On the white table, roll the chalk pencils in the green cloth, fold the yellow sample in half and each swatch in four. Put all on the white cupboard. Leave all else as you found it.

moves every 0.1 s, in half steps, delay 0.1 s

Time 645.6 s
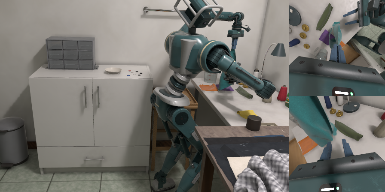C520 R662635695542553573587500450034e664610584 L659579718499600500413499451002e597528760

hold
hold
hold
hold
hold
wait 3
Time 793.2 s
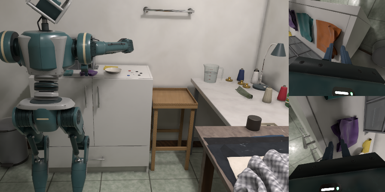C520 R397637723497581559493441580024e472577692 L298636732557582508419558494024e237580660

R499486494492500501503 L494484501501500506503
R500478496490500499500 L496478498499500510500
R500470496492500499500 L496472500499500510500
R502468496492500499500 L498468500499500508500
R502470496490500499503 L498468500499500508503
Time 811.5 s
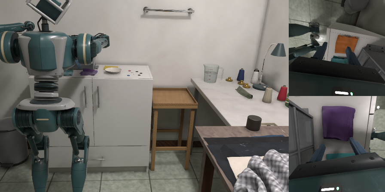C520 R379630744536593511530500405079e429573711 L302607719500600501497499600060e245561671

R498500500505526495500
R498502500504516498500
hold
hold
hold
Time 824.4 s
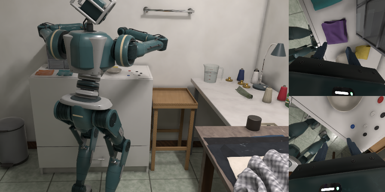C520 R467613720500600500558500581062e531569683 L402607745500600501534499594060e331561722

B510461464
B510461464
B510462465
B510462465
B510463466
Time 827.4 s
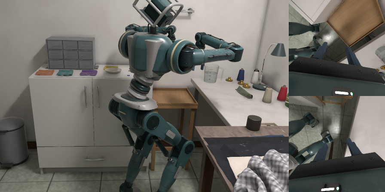C520 R597613685500600500592500538062e630569619 L554607740501600501579499562060e482561758

B565489453
B564490453
B562490455
B558491458
B553492462
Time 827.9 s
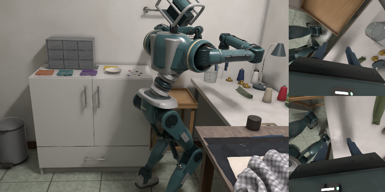C520 R637613686500600500598500521062e658569616 L604607748501600501588499547060e537561778

B546493467
B537495473
B527496480
B517498487
B508499494
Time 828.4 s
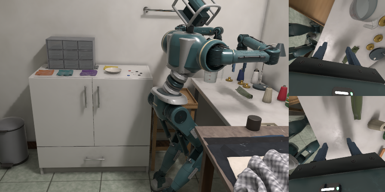C520 R663613683500600500600500510062e676569611 L638607749500600501593499536060e574561786

hold
hold
hold
hold
R502504502 L506504499500504498500
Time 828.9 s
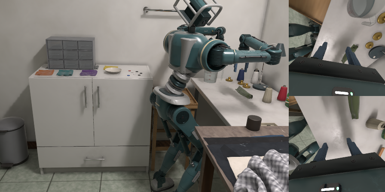C520 R665613683500600500600500509062e677569610 L641607748501600501594499535060e577561787

R504508503500500498500 L510510499500508498500
R507516507500500496500 L518516500502508498500
R509522509500500496500 L526524499502508496500
R514528512502500496500 L534530498500508496500
R516532514 L540536497500508496500
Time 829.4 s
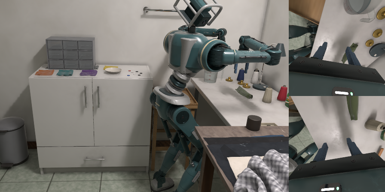C520 R666616684502600500600498509062e677571611 L645611748503600501595497530060e580562786

R518536516500500498500 L546540497502510496500
R520538516500500496500 L550544498502510496500
R520540518502500496500 L550546498502508496500
R520542518502500496500 L550546498500508496500
R522542516 L552546496500508496500
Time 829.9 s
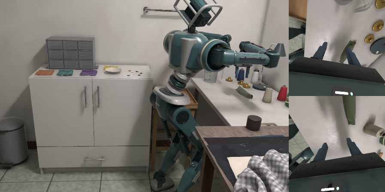C520 R671626688505600500599495509062e677575614 L657622747506600501597494522060e589567783

R524542515500500496500 L550544496502508496500
R524540513 L548542496502508496500
R524536511502500496500 L544540499502508496500
R527536509502500496500 L544542497502508496500
R531538510 L546542497
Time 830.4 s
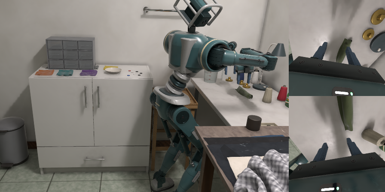C520 R678637692509600500599491509062e676581618 L671634747509600501599491514060e599573778

R537540510502500496500 L548544496500504496500
R539540509e497510510 L548544498
R539538507500500496500 L544542499502502496500
R537534506500500496500 L540536497501504494500
R527528505502500496500 L530528496
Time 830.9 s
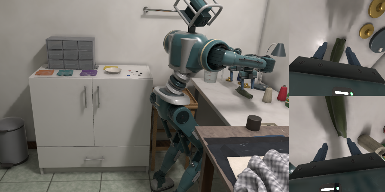C520 R688648695512599500599488509062e676584620 L684646746512599501599488510060e608579770

R519516504502500496500 L520518500502502496500
R510506501 L510508499
hold
R500500500 L500500500
hold
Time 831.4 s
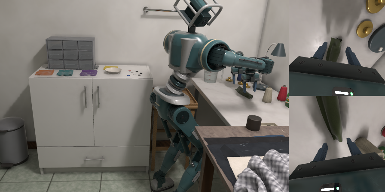C520 R692652695514599501599486509062e675586622 L688651745515599502599485508060e611582767

hold
hold
R498500500
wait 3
R502510500500500502500 L504510500500502502500
R506522499500502504500 L508522497498502504500
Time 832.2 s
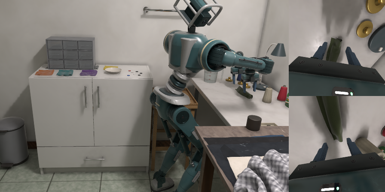C520 R692652695514599501599486509062e675586622 L689651745515599502599485508060e610582767

R510530499500502504500 L510532497498500504500
R510532499500502504500 L510532499500500504500
R506528499498500504500 L506530497
R502522502 L502524498500500502500
R500518502 L500520500
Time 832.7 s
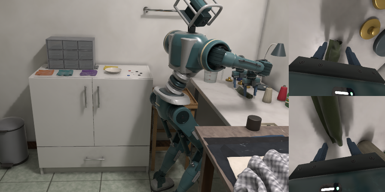C520 R694660695510600500599490508062e674590623 L691659745511599501599489507060e614586762

R502516500 L500518500
R502514498500500502500 L502512500500500502500
R500508500 L502508500
R500504500
hold
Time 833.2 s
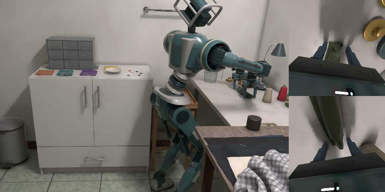C520 R694664695509600500599491508062e673593624 L691662745509600501599491508060e615588760

hold
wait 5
R500500500500500500495 L498498502500500500495
hold
R500500500500500500496 L500500500500500500496
hold
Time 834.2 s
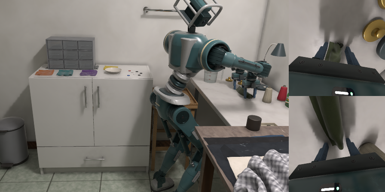C520 R694664695509600500599491508054e673593624 L691662745510600501599490508053e615588760

R500500500500500500495 L500500500500500500495
L500500500
hold
hold
R500500500500500500495 L500500500500500500495
hold
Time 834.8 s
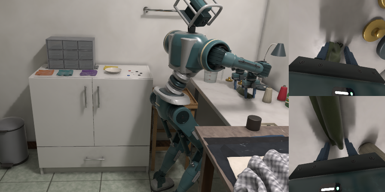C520 R694664695509600500599491508045e673593624 L691662745510600501599490508044e615588760

R500500500500500500496 L500500500500500500496
hold
hold
hold
R500500500500500500495 L500500500500500500495
hold
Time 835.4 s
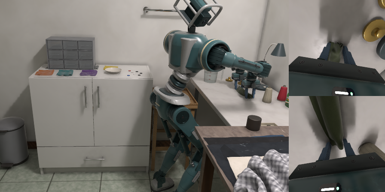C520 R694664695509600500599491508036e673593624 L691662745510600501599490508035e615588760

R500500500500500500497
hold
hold
hold
R500500500500500500495 L500500500500500500495
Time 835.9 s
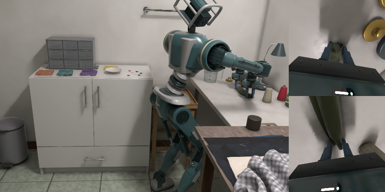C520 R694664695509600500599491508032e673593624 L691662745510600501599490508034e615588760

hold
R500500500500500500497 L500500500500500500495
L500500500500500500496
hold
hold
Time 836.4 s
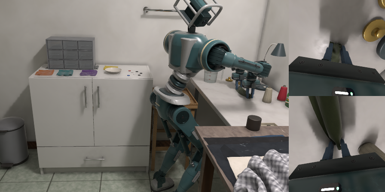C520 R694664695509600500599491508024e673593624 L691662745510600501599490508025e615588760

R500500500500500500495 L500500500500500500495
hold
L500500500500500500497
hold
hold
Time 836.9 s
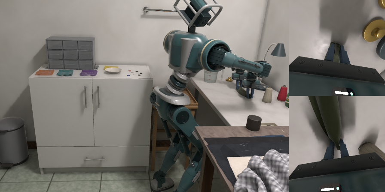C520 R694664695509600500599491508019e673593624 L691662745510600501599490508017e615588760

hold
hold
hold
hold
hold
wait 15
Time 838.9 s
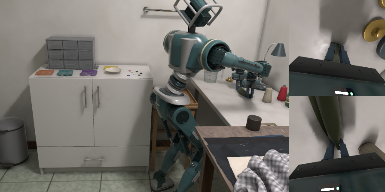C520 R694664695509600500599491508019e673593624 L691662745510600501599490508017e615588760

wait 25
R500500500500500500495 L500500500500500500495
hold
R500500500500500500495
L500500500500500500496
R500500500500500500497
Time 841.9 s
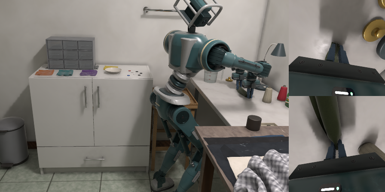C520 R694664695509600500599491508009e673593624 L691662745510600501599490508012e615588760

L500500500500500500497
hold
hold
R500500500500500500497
hold
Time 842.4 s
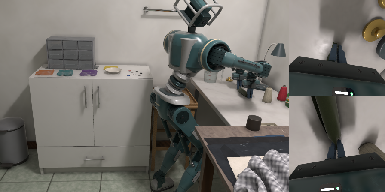C520 R694664695509600500599491508006e673593624 L691662745510600501599490508004e615588760

hold
R500494500 L500496500
R500490500 L498490500
R498484500500500500504 L498484500
R496478498 L496478500
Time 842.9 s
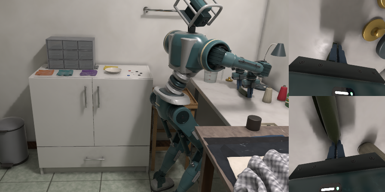C520 R694663695509600500599491508005e673592623 L691661745510600501599490508004e615588760

R492476499 L492476501
R490476499 L490474499
R486474498500500498500 L486472500500500498500
R484472498e505482495 L484472498
R484478500e503484496 L484480500
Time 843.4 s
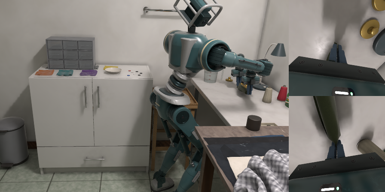C520 R692656695510600501599490508005e674589622 L688654745511599501599489507004e612584764

R488486499e503486496 L488486501
R496492498e502494498 L494492501e495488507
hold
hold
R500502500500500498500
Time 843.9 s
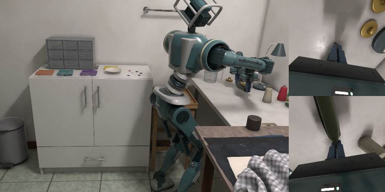C520 R689652695510599501599490508005e675587621 L686651744511599501599489507004e610581767

hold
hold
R496494498 L496496498500498498500
R491490495500498500500 L487490495500496498500
R487482491500496500500 L477482493500496500500
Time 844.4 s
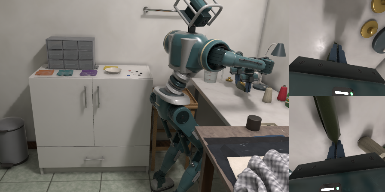C520 R689652695511599501599489508005e675586621 L685651744511599501599489508004e610581767

R483476490500494500500 L471476489500494502500
R478470488500492500500 L466470488500492500500
R478468488498490500500 L464468486500492500500
R478468488498490500500 L466468488500492500500
R482470488500492502500 L468470488500490502500
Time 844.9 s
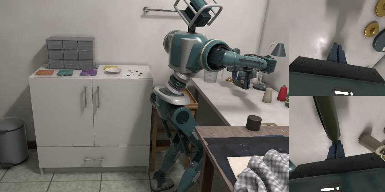C520 R684645692511599501598489514005e676583617 L677644741512599502598488514004e605577773

R486470488500492502500 L472468485500490502500
R488468487500490500500 L474468485500490500500
R490466485500490500500 L474466483500490500500
R492462485500490500500 L474462483500490500500
R492460485500488500500 L474462481500488502500
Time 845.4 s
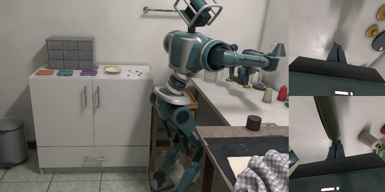C520 R680637689510599502597489523005e677580613 L669635737512599503597488523004e601572776

R494460485498488500500 L473460479498488502500
R496460484498488500500 L473460479500488500500
R494462485500488500500e502474482 L476462481500488500500
R494464485500490500500 L478464481500490502500
R494466487500490500500 L480466482500490502500e500478498
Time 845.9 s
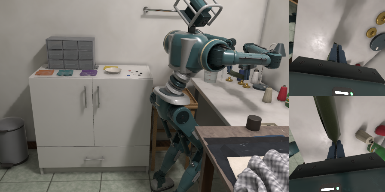C520 R679625685510599504594489533005e677574608 L662624732511599504593488534004e599567777

R497472490500492500500 L484472484500492500500e500478498
R499478492498492500500 L486476488500492500500
R499484494498494500500 L489484491
R500488496 L493490495500498500500
L498494498500498500500
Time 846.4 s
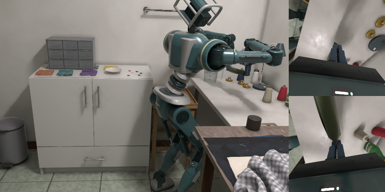C520 R678618682510599504591490541005e677570606 L658617728510599505591489540004e599563777

L500498500
hold
hold
B499500500
B493500500
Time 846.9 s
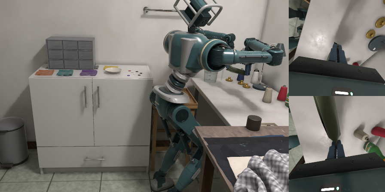C520 R678618682510599504591490541005e677570605 L658616727510599505590489541004e599563777

B482500500
B469500500
B457500500
B448501499
R498498498 B442501499
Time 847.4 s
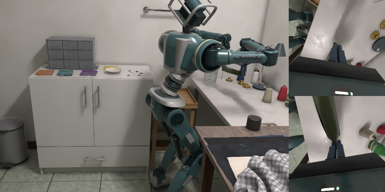C520 R666618677510599504591490541005e666570601 L646616723510599505590489541004e587563772

B439501499
B438500499
B440500499
B444500500
B452501500
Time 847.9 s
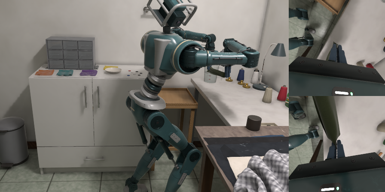C520 R635618663510599504591489540005e635570587 L616616709510599505591489541004e557563759

B461501500
B473500499
B485500500
hold
hold
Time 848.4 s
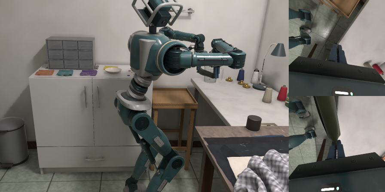C520 R617617656510599504591489540005e617570580 L598616702511599505591488541004e539563752

B501500501
B500500502
B500500503
B499500503
B499501504
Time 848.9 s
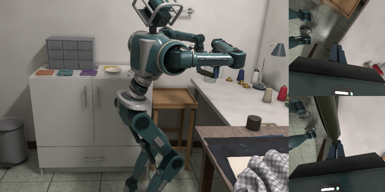C520 R618618657510599504591490541005e618570581 L598616703510599505590489541004e539563752

B499501505
B500501505
B500500505
B500500506
B500501507
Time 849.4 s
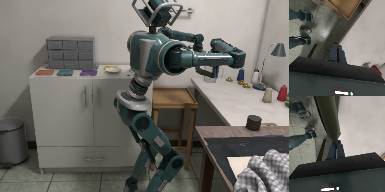C520 R617618659510599504590490542005e618570583 L596616705510599505590489543004e536563753

B500501507
B500501507
B499501508
B499501509
B500501509
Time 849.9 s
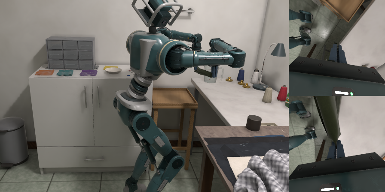C520 R616618663510599504589490545005e619570586 L594616707510599505588489545004e533563754

B500501508
B500501508
B500501509
B500501509
B499501509
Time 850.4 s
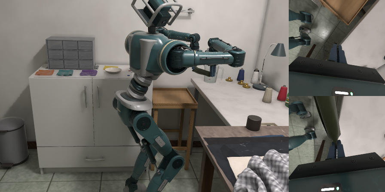C520 R614618667509599505587490548005e620570591 L591616711510599506587489548004e528563755

B499501508
B500501508
B500501508
B500500508
B500500508
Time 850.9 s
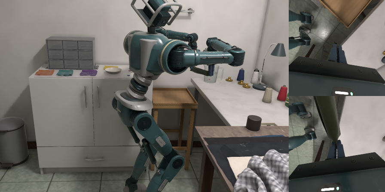C520 R613618671509599505586490551005e621570595 L588616714510599506585489551004e524563756

B500501508
B500501507
B500501506
B499501506
B499501506
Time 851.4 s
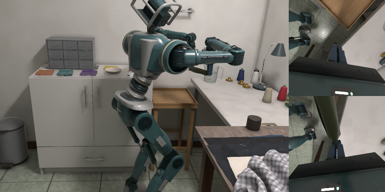C520 R612618674509599505584490553005e622570598 L585616717509599506584489553004e520563757

B500500505
B500500504
B500500503
B500500503
hold
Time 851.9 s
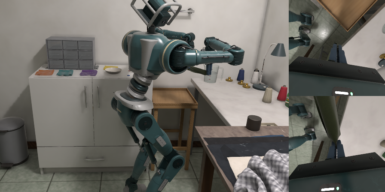C520 R611618676509599505583490555005e622570601 L584616718509599507583489555004e518563758

B500501502
hold
hold
hold
B500500501
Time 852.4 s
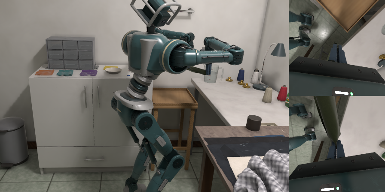C520 R610618677509599505583490555005e622570602 L583616719509599507582489555004e517563758

B500500502
B500500503
B500500503
B500500504
B500501505
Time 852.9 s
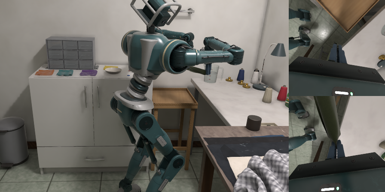C520 R610618678509599505582490556005e623570602 L582616719509599507582489556004e516563758

B500501505
B500501506
B500500506
B499500507
B499501507
